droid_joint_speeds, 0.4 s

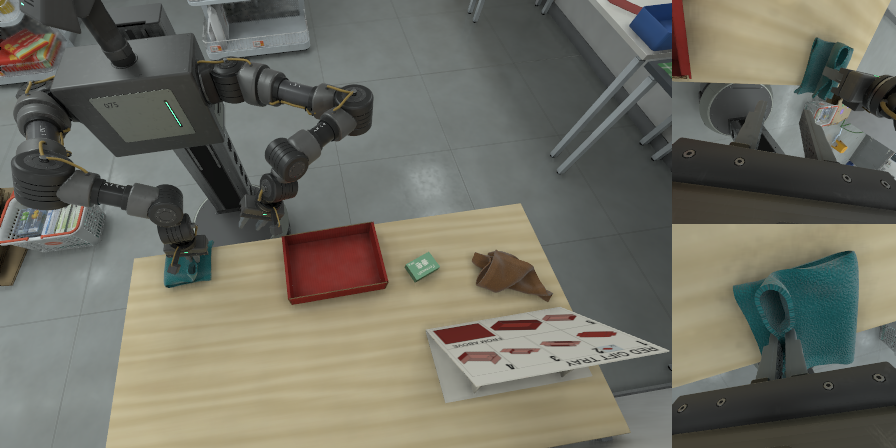R joints 105 -18 -121 83 -66 21 9, 471 36 53, -1 -18 -98, -1 -98 18, 6. L joints 96 62 -91 122 -61 20 -22, 441 243 162, 0 -56 -83, 0 -83 56, 40. Torso joints 681. Base. Camera 905 444 995, -45 5 -89, 16 99 -2

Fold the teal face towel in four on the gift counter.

[-0.09, -0.03, 0.02, -0.10, -0.03, -0.05, -0.04, 0.95, -0.02, 0.03, 0.00, -0.02, 0.02, 0.02, -0.05, 0.63, 0.001, 0.000, 0.000, 0.000]
